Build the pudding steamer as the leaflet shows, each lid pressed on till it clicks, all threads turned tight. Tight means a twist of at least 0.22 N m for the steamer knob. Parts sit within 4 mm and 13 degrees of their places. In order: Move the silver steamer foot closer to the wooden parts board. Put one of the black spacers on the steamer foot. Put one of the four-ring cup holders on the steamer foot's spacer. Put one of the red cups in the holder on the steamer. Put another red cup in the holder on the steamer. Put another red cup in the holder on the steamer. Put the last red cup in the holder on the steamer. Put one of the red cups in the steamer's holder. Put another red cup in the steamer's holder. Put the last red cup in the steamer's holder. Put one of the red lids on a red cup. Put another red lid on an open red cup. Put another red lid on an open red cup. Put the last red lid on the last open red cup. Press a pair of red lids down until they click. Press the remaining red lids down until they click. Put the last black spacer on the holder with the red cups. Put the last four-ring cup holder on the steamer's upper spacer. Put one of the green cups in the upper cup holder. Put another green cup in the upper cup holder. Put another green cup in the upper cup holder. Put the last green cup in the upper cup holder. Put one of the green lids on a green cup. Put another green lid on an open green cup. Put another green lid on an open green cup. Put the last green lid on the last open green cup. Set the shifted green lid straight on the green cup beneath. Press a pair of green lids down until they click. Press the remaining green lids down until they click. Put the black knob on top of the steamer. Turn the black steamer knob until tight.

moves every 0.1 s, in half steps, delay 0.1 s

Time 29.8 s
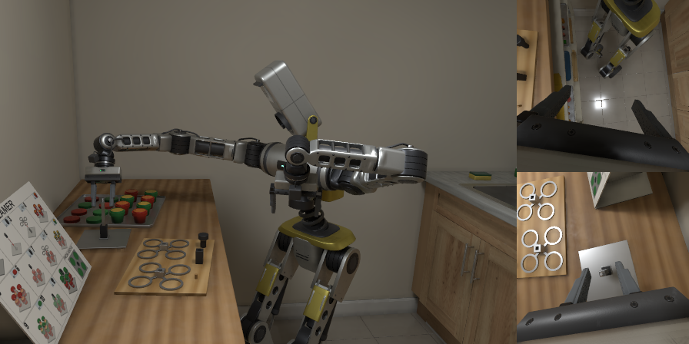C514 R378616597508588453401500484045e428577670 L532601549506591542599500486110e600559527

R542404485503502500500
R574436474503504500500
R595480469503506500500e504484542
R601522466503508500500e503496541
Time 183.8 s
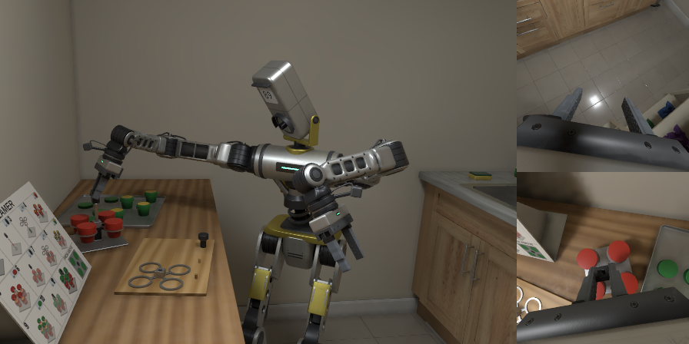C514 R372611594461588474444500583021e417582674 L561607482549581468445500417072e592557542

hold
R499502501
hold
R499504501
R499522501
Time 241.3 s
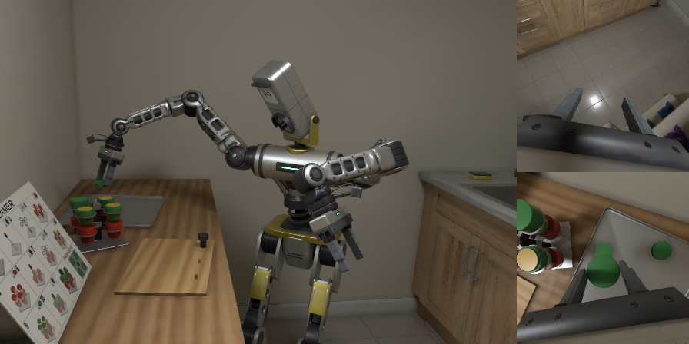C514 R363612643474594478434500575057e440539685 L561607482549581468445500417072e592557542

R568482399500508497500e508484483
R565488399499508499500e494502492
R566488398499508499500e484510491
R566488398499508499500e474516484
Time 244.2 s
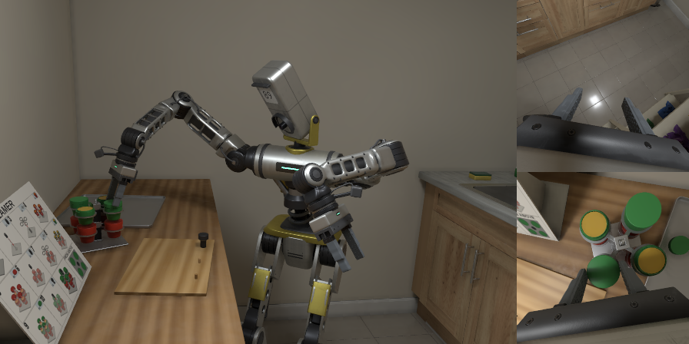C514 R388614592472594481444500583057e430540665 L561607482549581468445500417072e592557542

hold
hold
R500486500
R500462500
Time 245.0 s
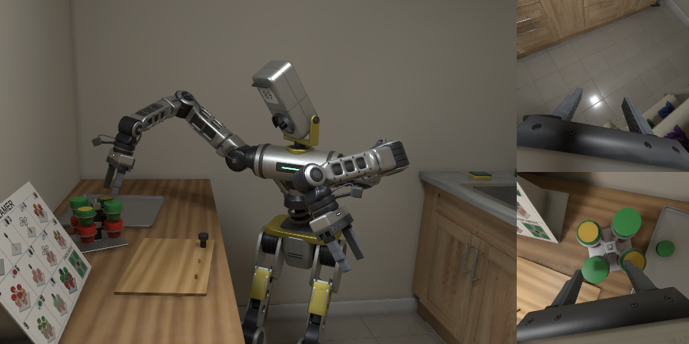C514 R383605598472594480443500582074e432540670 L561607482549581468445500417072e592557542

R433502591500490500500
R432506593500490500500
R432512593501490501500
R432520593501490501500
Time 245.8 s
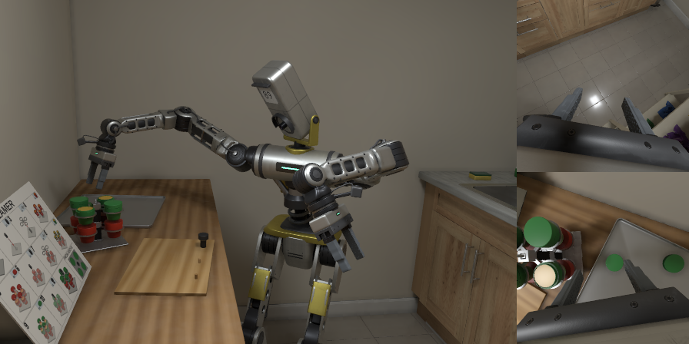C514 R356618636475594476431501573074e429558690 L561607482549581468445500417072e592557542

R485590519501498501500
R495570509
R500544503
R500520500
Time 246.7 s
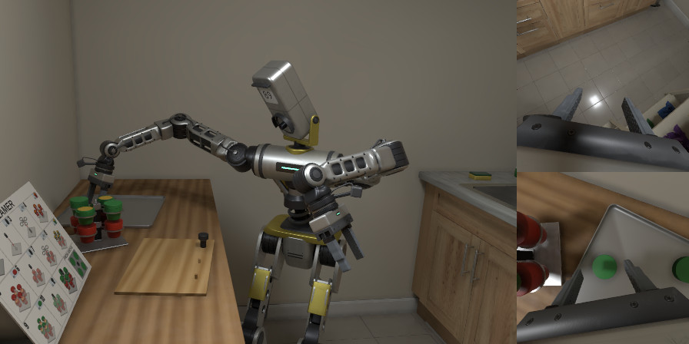C514 R354634639475594476431500572074e427563689 L561607482549581468445500417072e592557542

R499532499
R499544499501500499500
R499546501
R499544501
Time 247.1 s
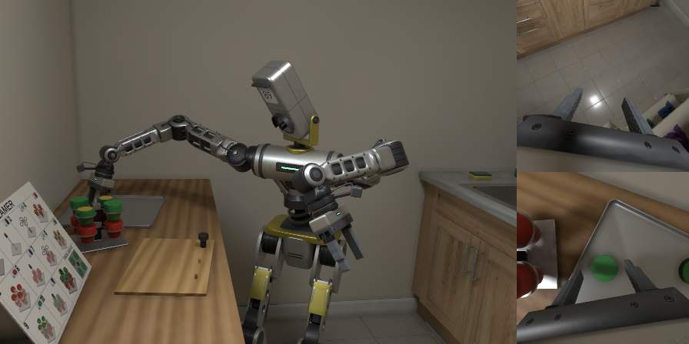C514 R354641638476594477431500572074e425567688 L561607482549581468445500417072e592557542

R500536500
R500518500
hold
R500500500
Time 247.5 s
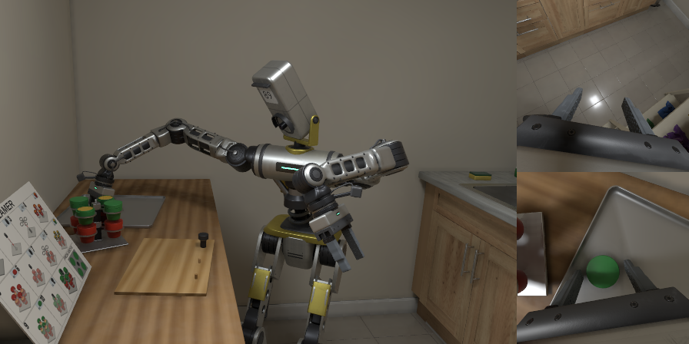C514 R354647638476594477431500572074e424568687 L560607482549581468445500417072e592557542

hold
R500500500500500500481
hold
hold
hold
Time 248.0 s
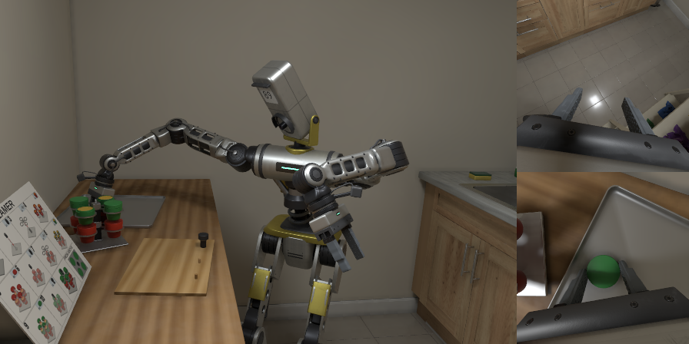C514 R354647639476594477431500572057e424568687 L561607482549581468445500417072e592557542

R500496500
R501474499500500500497
R501450499
R500426500
R500412497
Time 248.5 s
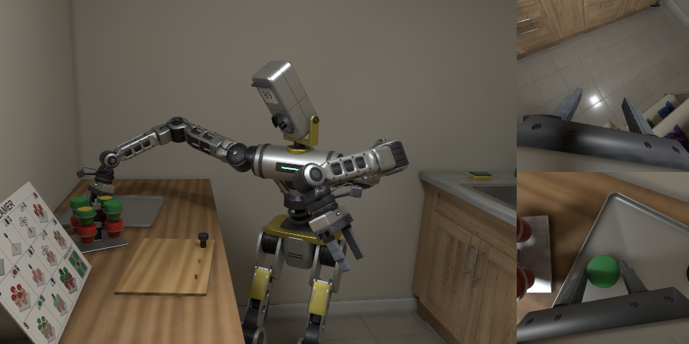C514 R354642638475594477431500572057e425566688 L561607482549581468445500417072e592557542

R508398491500502500500
R519394482500504500500
R537402466500506500500
R555418450500510500500
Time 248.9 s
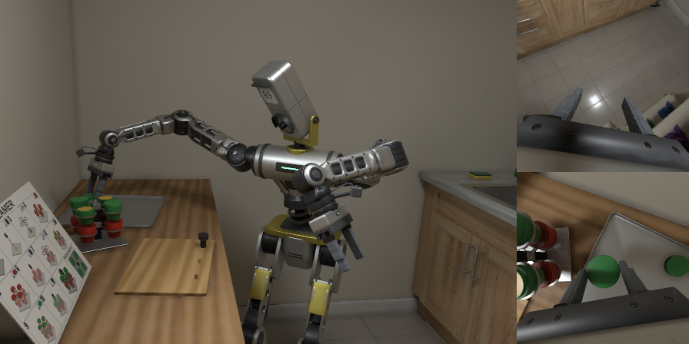C514 R357618636475594477432500574057e430556689 L561607482549581468445500417072e592557542

R572440436500512500500
R581460428500514500500
R583474427500514500500
R577482433499514499500
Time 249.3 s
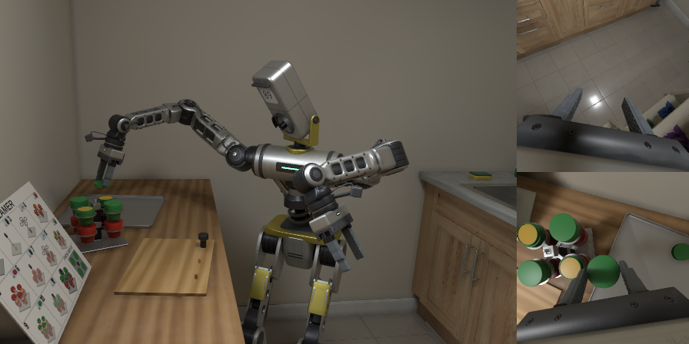C514 R370607624472594479438499579057e434548688 L561607482549581468445500417072e592557542

R554504452499510499500
R526526475
R508528491499502499500
R501516499
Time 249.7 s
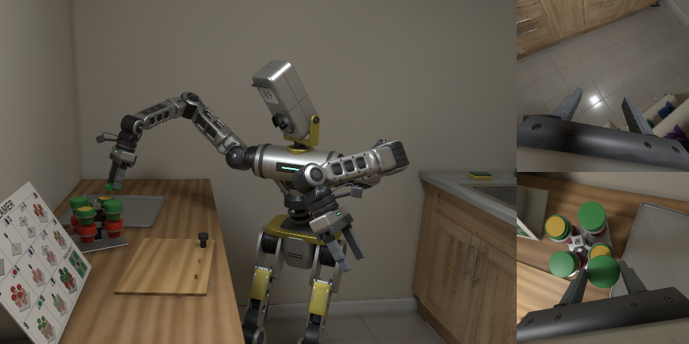C514 R381607614471594481444499583057e435542684 L561607482549581468445500417072e592557542

R500506500
hold
hold
hold
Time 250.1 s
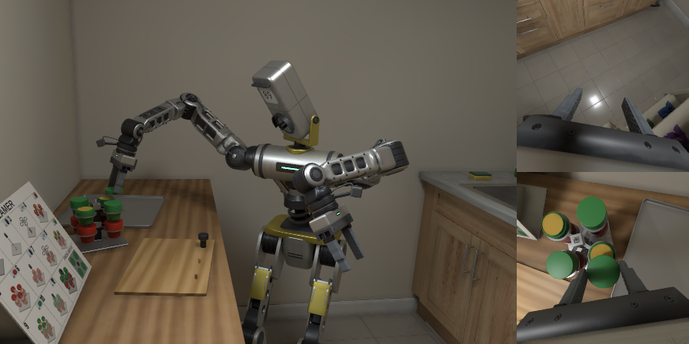C514 R382610613471594481445500583057e435543683 L561607482549581468445500417072e592557542

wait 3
R483506489
R470512480
R470516480
R481514488
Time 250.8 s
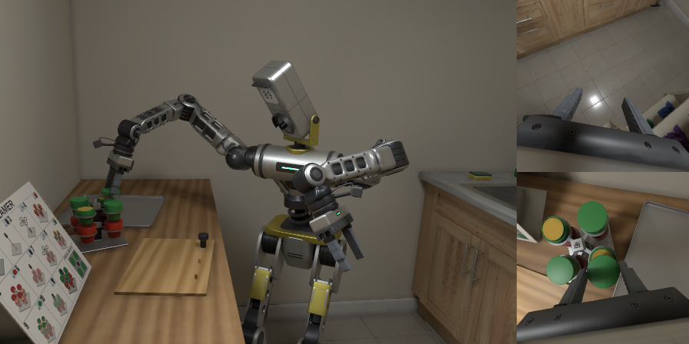C514 R379611611472594481445500583057e432545681 L561607482549581468445500417072e592557542

R491512495
R497508497
hold
R500502500
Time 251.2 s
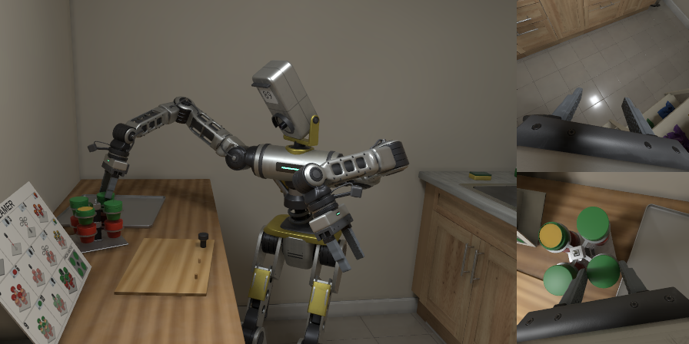C514 R376613610471594481445500583057e430546679 L561607482549581468445500417072e592557542

hold
hold
R500500500500500500517
hold
hold
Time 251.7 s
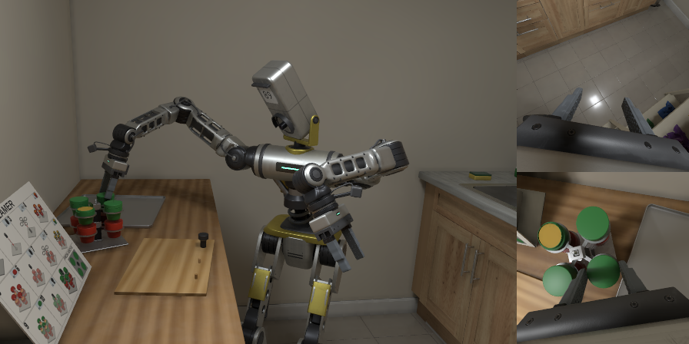C514 R376614610471594481445500583062e430546679 L561607482549581468445500417072e592557542

hold
R500496500
R500474500
R497452506500502500500
R481444529500510500500
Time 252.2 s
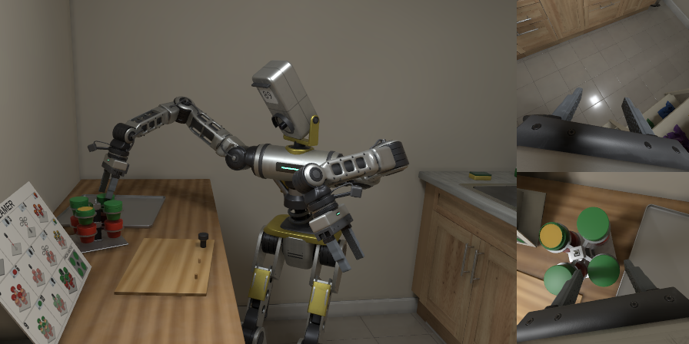C514 R376610610471594481445500583074e431545679 L560607482549581468445500417072e592557542

R463452553500520500500
R446486578500528500500
R439522591500532500500
R436542597500534500500
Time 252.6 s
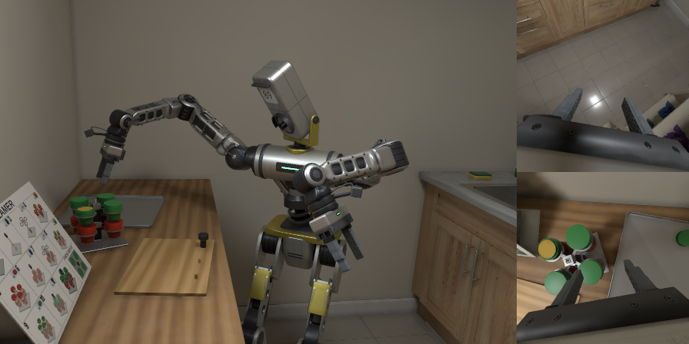C514 R369603620469594485456500590074e433544682 L561607482549581468445500417072e592557542

R436542597501536501500
R436540597501536501500
R435540595501534501500
R436542597500534500500
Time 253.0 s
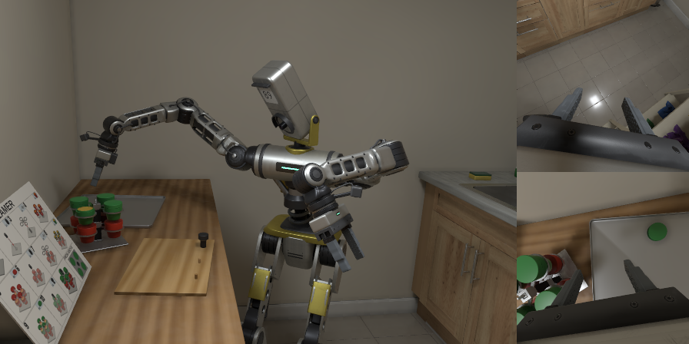C514 R356612640466594493480500598074e432548685 L561607482549581468445500417072e592557542

R438542595500536500500
R438540595501536501500
R438540595501534501500
R438540592501532501500
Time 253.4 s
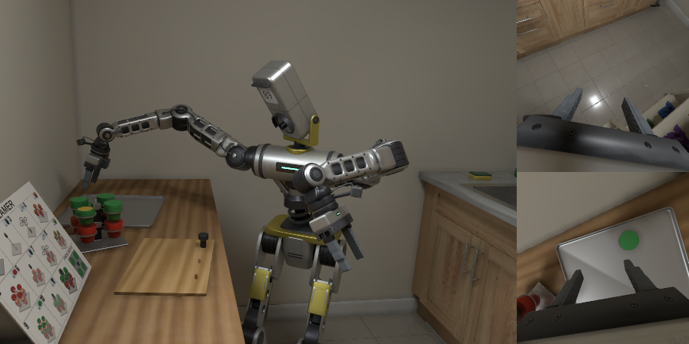C514 R342621661466594502506500600074e427556685 L561607482549581468445500417072e592557542

R443542584501530501500
R462546558501522501500
R482546527
R495528509500504500500
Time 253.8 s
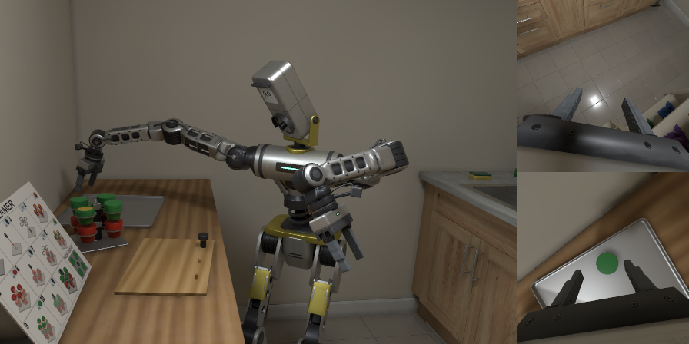C514 R331630678467594509527500596074e421569681 L560607482549581468445500417072e592557542

R499512501
hold
hold
hold
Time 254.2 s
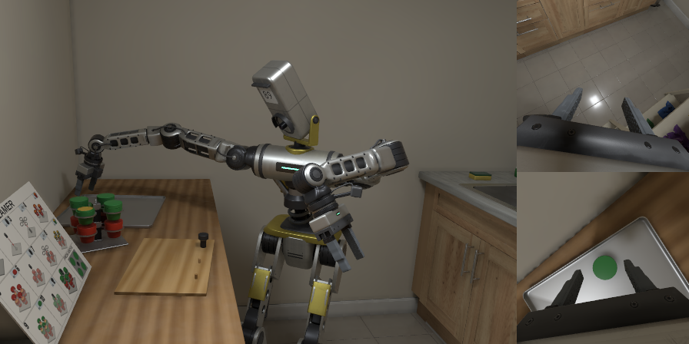C514 R331634679467594510528500596074e420572680 L561607482549581468445500417072e592557542

R501516499
R503532500
R501546499500498500500
R500548500
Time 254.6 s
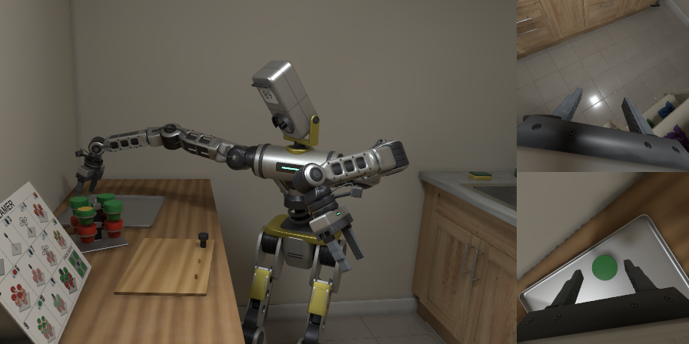C514 R331637679467594510528500596074e420573680 L561607482549581468445500417072e592557542

R500544500
R500534500
R500518500
hold
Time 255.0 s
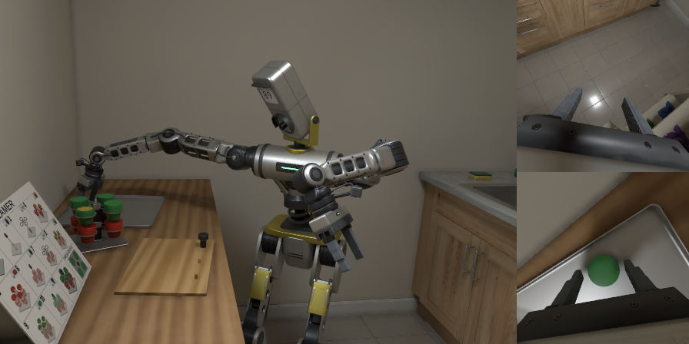C514 R331647679467594509527500596074e419578680 L561607482549581468445500417072e592557542

R500500500
hold
R500500500500500500481
hold
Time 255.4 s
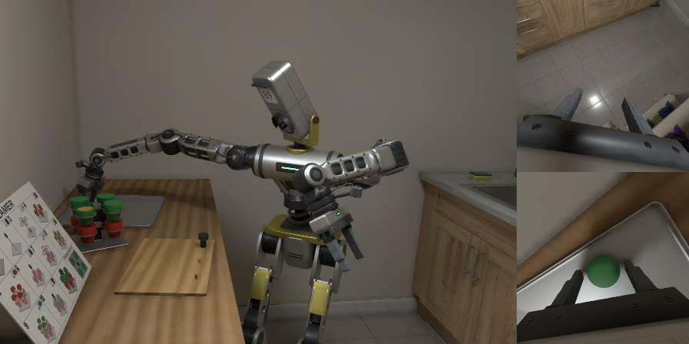C514 R331647679467594509528500596072e419578680 L561607482549581468445500417072e592557542

hold
hold
R500496500
R500474500
R503446494500502500500
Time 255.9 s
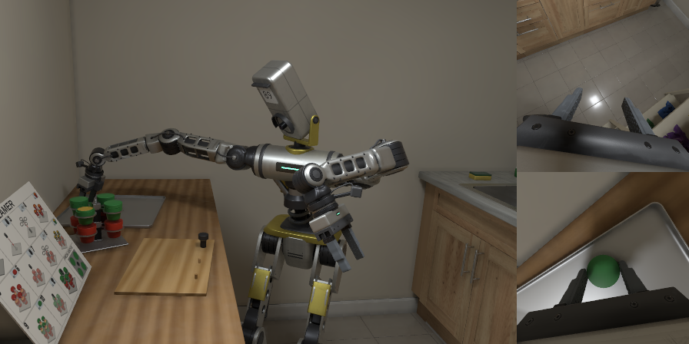C514 R331646679467594510528500596057e419578680 L561607482549581468445500417072e592557542

R508418480
R517404464500504500500
R526410440500508500500
R536426418500510500500
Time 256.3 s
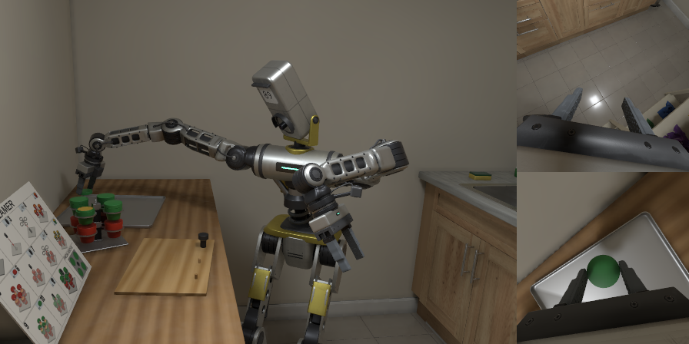C514 R333629674467594510530500595057e421568680 L561607482549581468445500417072e592557542

R542446402501510499500e512450484
R545460397500512497500e511458474
R548468394499514499500e506460464
R548468394500514500500
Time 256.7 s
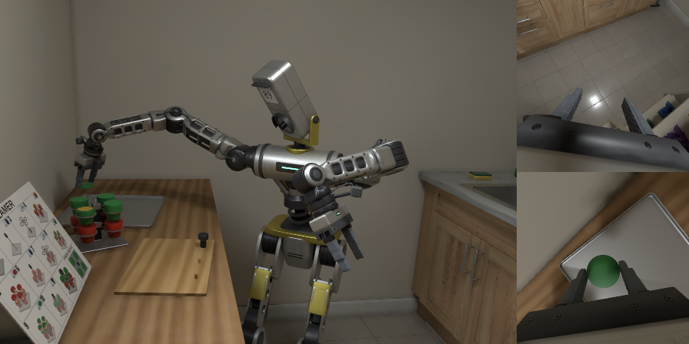C514 R342618653468594514538499592057e424556677 L561607482549581468445500417072e592557542

R546466392500512500500
R546468392499512499500
R548470391499512499500
R548468394500512500500
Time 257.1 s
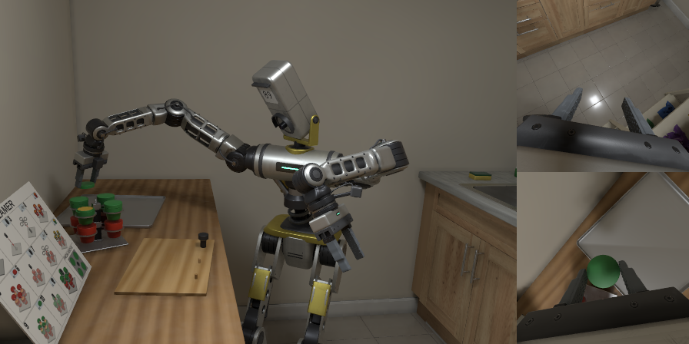C514 R352610630470594517547499588057e425548666 L561607482549581468445500417072e592557542

R548468394500512500500
R546468392497512500500
R548468391497512500500
R549468392500512500500e508506425
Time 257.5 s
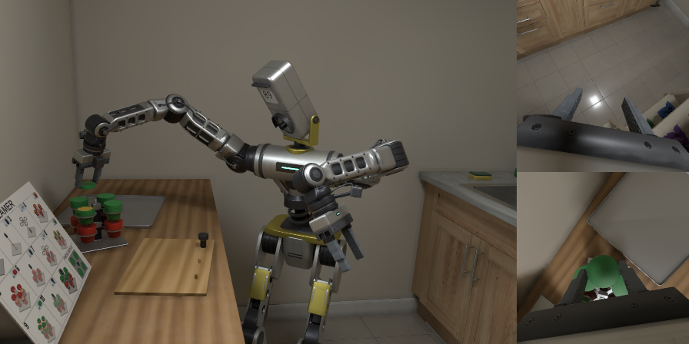C514 R362604607471594519555500584057e428542649 L561607482549581468445500417072e592557542

R549468392500512500500e498524429
R545476397499514499500e498534426
R541506407499512499500e505532425
R534542423500510500500e505534436
